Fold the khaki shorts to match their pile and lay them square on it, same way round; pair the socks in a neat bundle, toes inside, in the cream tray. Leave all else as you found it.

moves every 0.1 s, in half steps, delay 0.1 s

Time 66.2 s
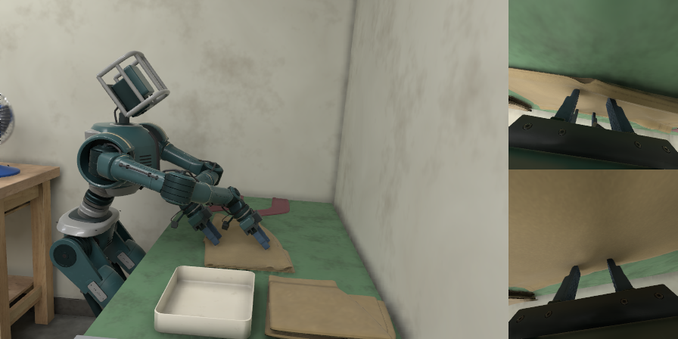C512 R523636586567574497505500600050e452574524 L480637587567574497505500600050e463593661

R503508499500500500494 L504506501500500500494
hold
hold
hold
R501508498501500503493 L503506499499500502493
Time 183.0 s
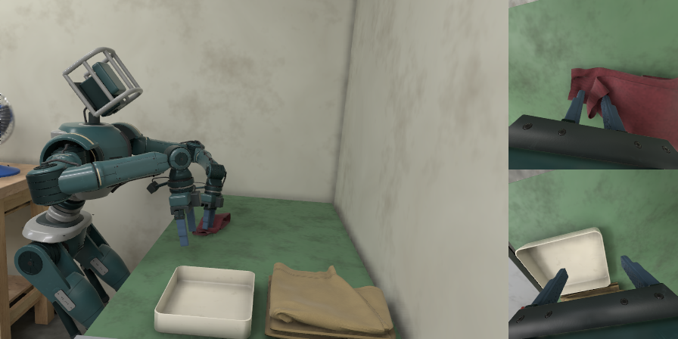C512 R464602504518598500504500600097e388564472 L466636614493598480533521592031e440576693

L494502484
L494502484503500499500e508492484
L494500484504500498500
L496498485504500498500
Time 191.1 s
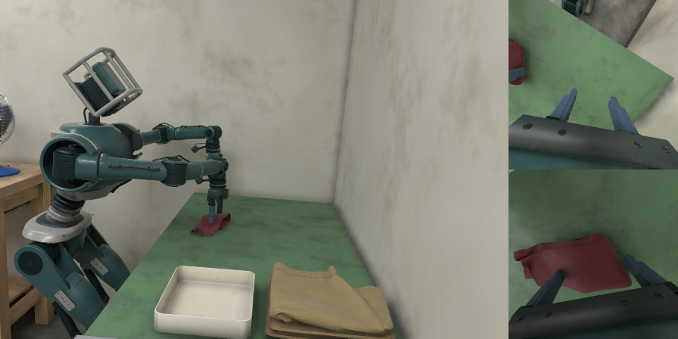C512 R471633638500600500519500598110e440573569 L459608700500600501479500598058e394564735

R500518500
R500516500
R500512500
R500506500
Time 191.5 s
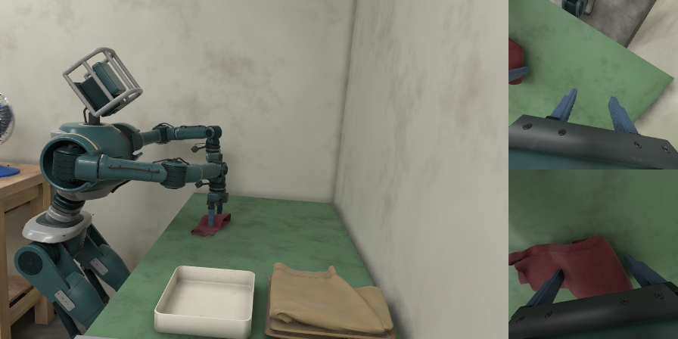C512 R471636638500600500519500598110e440575569 L459608700500600501479500598058e394564735

hold
R500502500500498500497
hold
R500502500501500498497
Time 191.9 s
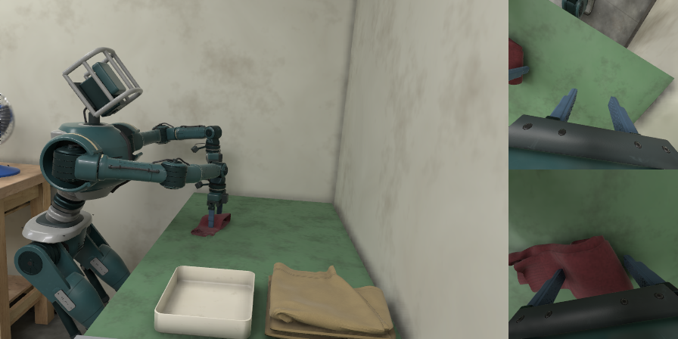C512 R471637638500600500518500598107e440575570 L459608700500600501479500598058e394564735

hold
R500502500502500501497
hold
R499502502500500500497
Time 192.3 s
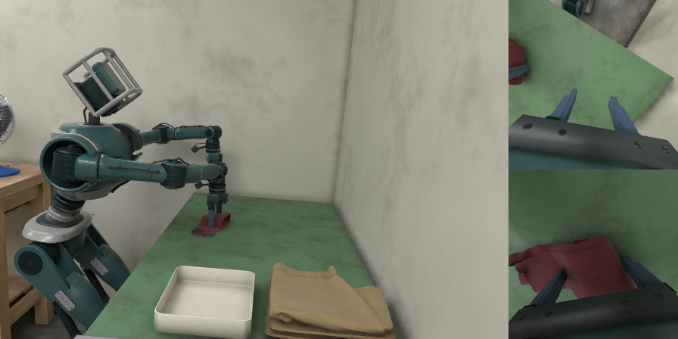C512 R471637638500600500518500598101e440575569 L459608700500600501479500598058e394564735

hold
hold
R502500501502500501497
hold
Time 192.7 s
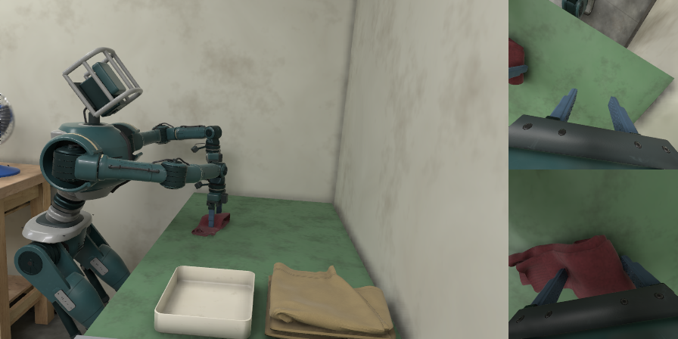C512 R471636638500600499518501598096e440575570 L459608700500600501479500598058e394564735

R500502500502500501497
hold
R500502500501500498497
hold
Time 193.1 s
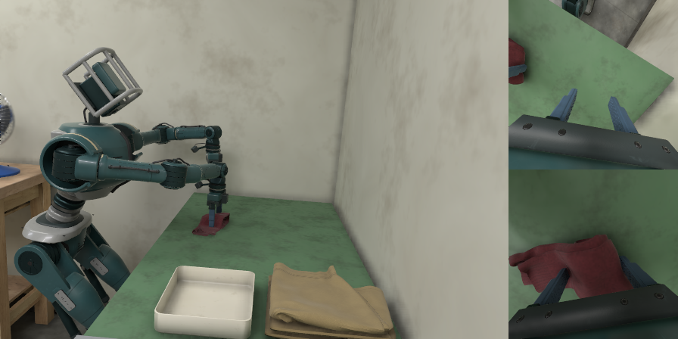C512 R470637638500600500518500598090e440575569 L459608700500600501479500598058e394564735

R502502501500500500497
hold
hold
hold
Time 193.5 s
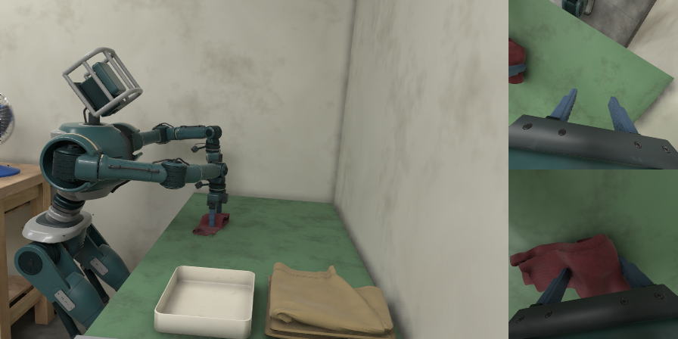C512 R471637638500600499518500598087e440575570 L459608700500600501479500598058e394564735

R500502500502500501497
R499502502502500501496
hold
R500502500501500498497
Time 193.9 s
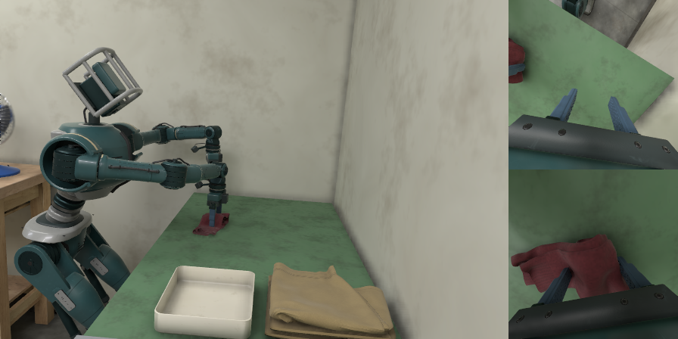C512 R471637638500600500518500598083e440575570 L459608700500600501479499598058e394564735

hold
R500500500500500500497
hold
hold
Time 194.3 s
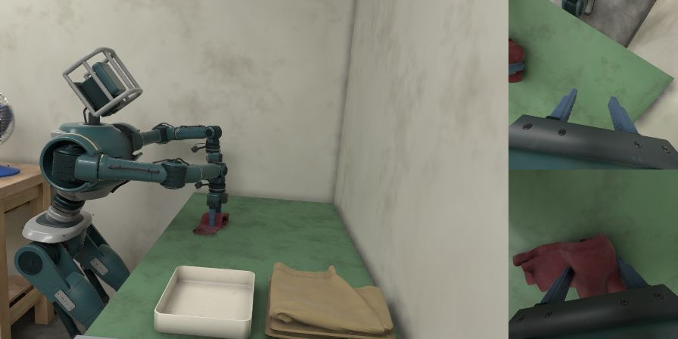C512 R470636638500600500518500598077e440575569 L459608700500600501479500598058e394564735

R502502501502500501497
hold
R500502500501500498497
hold
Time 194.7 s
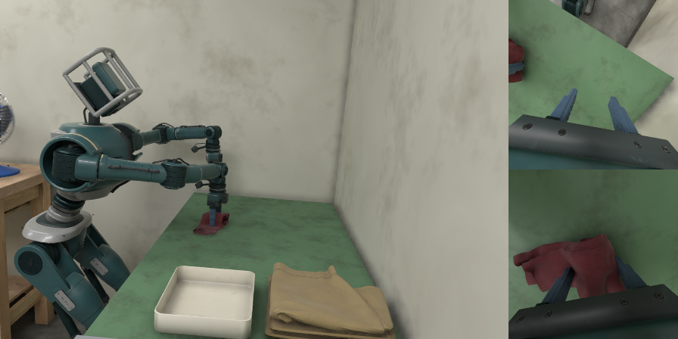C512 R470637638500600500518500598072e440575569 L459608700500600501479500598058e394564735

R500502500500500500497
hold
R500502500500500500497
hold
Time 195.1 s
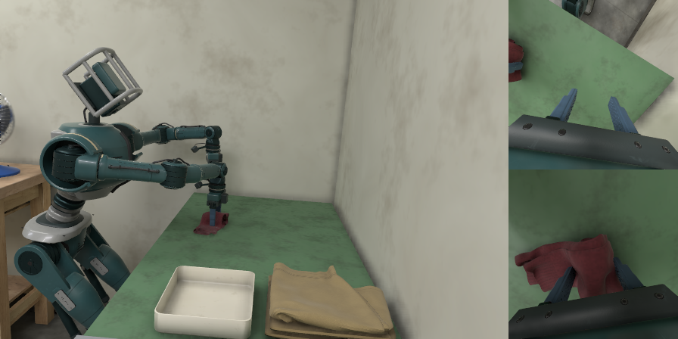C512 R471637638500600500518500598066e440575569 L459608700500600501479500598058e394564735

hold
R502500501502500501497
hold
R500502500500500500497
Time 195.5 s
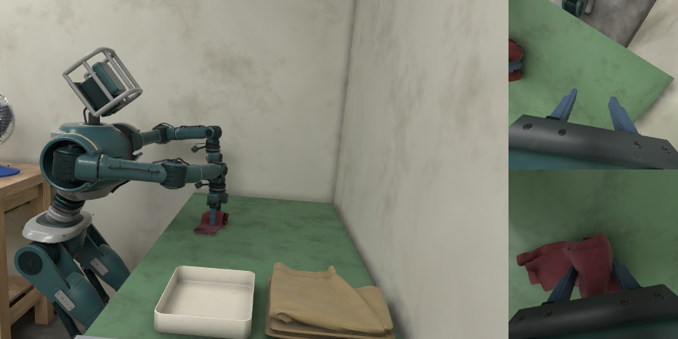C512 R471636638500600500518500598063e440575569 L459608700500600501479500598058e394564735

hold
R500502500500500500497
hold
R499502502500500500497
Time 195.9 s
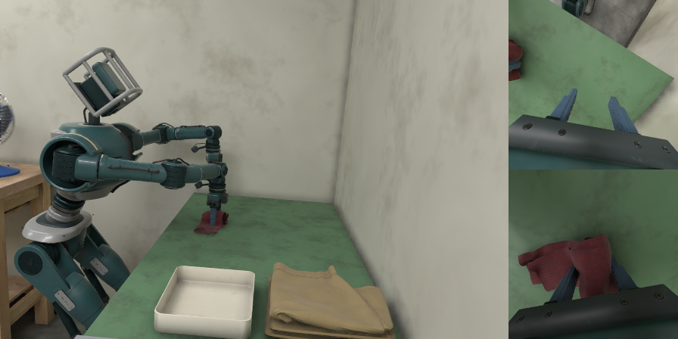C512 R471637638500600500518500598058e440575569 L459608700500600501479500598058e394564735

hold
hold
R502500501502500501497
hold
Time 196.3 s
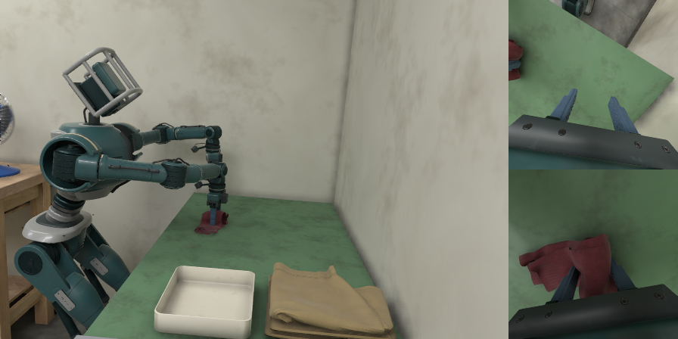C512 R470637638500600499518501598052e440575570 L459608700500600501479500598058e394564735

R500502500501500498497
hold
R500502500500500500497
hold
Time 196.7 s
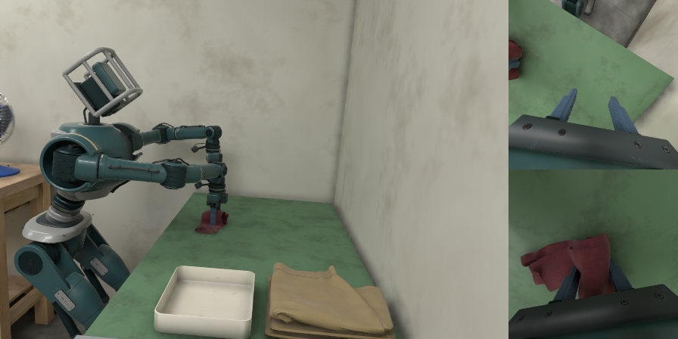C512 R471637638500600500518500598046e440575569 L459608700500600501479500598058e394564735

hold
R500502500500500500497
hold
R500500500500500500497
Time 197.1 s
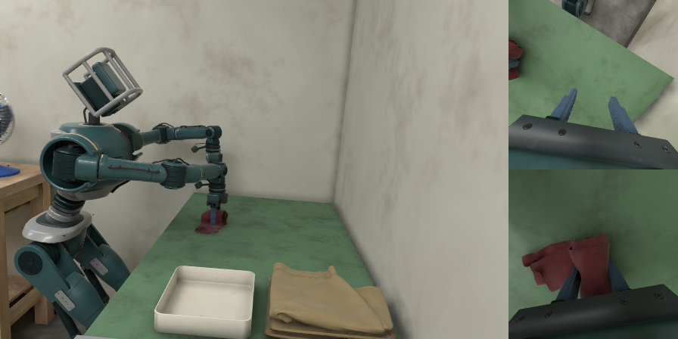C512 R470637638500600500518500598044e440575569 L459608700500600501479500598058e394564735

hold
R502502501
R502502501502500501497
hold
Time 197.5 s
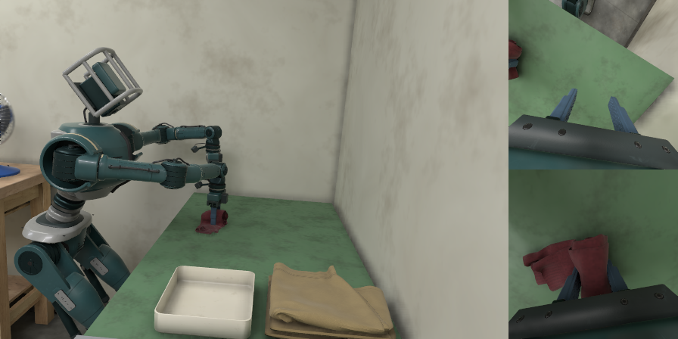C512 R471637638500600500518500598038e440575570 L459608700500600501479500598058e394564735

R500502500500500500497
hold
R500502500500500500497
hold
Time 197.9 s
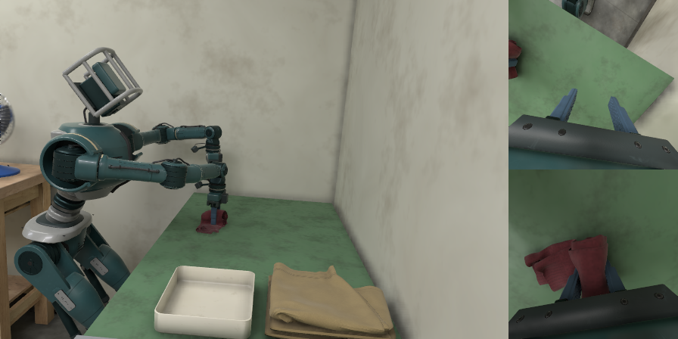C512 R471637638500600500518500598034e440575570 L459608700500600501479500598058e394564735

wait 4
R500502500500500500497
R500502500500500500496
hold
R500502500500500500497
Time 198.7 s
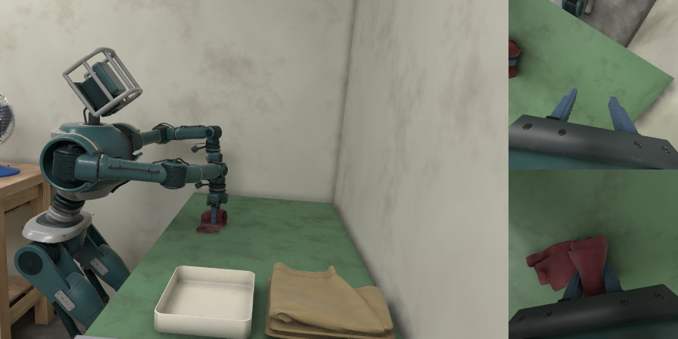C512 R470637638500600500518500598030e440575570 L459608700500600501479500598058e394564735

R500500500
R500498500501502498500
R500498500
hold
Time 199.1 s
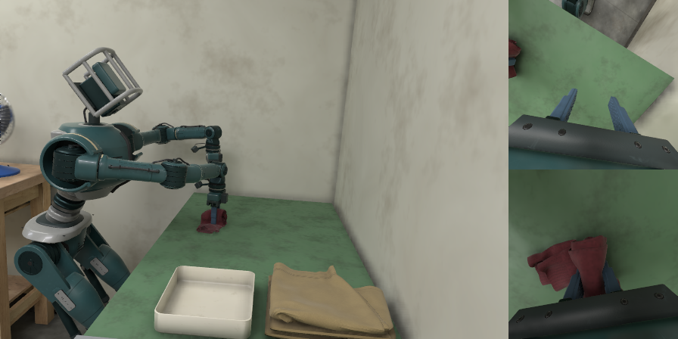C512 R470636638501600500519500598028e440575569 L459608700500600501479500598058e394564735

hold
R500498500
R500492500499500502500
R500488500
R500484500
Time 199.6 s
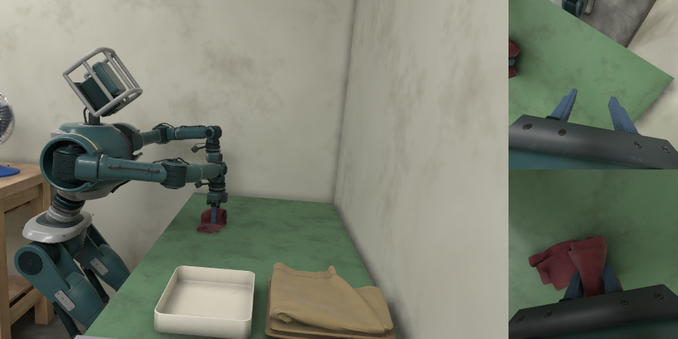C512 R470635638500600500519500598028e440574569 L459608700500600501479500598058e394564735

R500478500
R501474498
R502468497
R502464494
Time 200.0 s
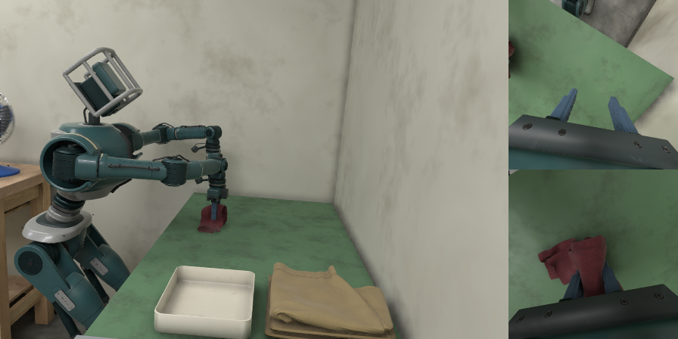C512 R471630637500600500519500598028e440571568 L459608700500600501479500598058e394564735

R500464493
R501462491
R502462489
R503466488
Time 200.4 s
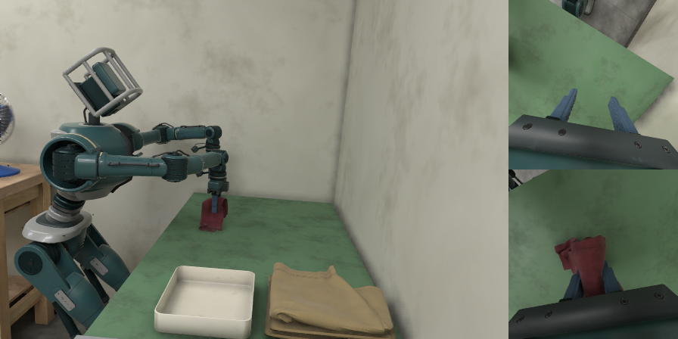C512 R471622636500600500519500598028e441567566 L459608700500600500479500598058e394564735

R504468483
R504468479
R505466474
R505468472
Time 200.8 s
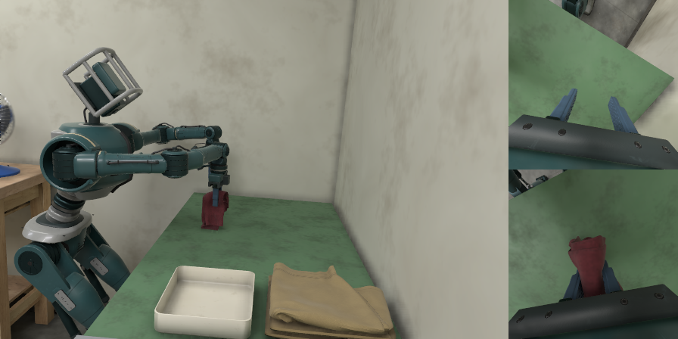C512 R472615632500600500519500598028e442564563 L459608700500600500479500598058e394564735

R502478479
R501492491
hold
R500500500
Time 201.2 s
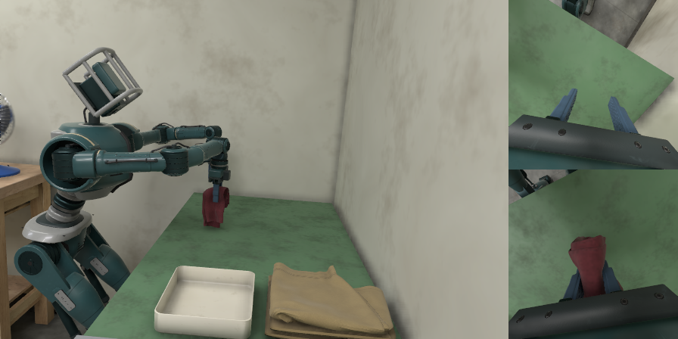C512 R472611628500600500519500598028e443562559 L459608700500600500479500598058e394564735

hold
hold
hold
hold
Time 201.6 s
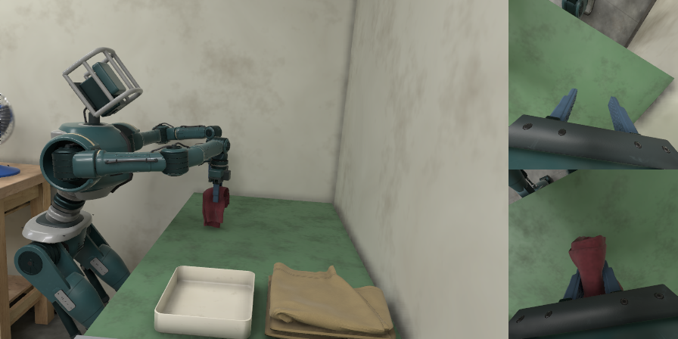C512 R472611628500600500519500598028e443562559 L459608700500600501479500598058e394564735

hold
hold
hold
hold
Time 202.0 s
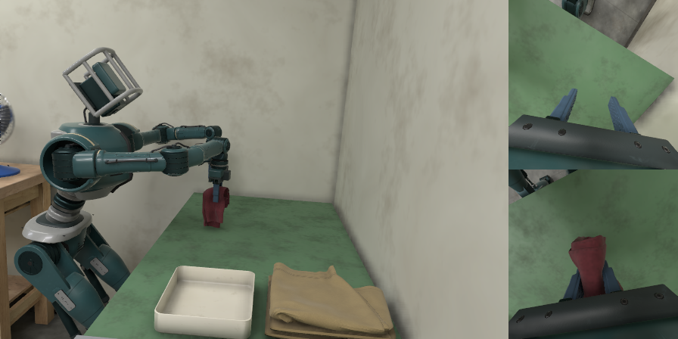C512 R472611628500600500519500598028e443562559 L459608700500600501479500598058e394564735

hold
hold
hold
hold
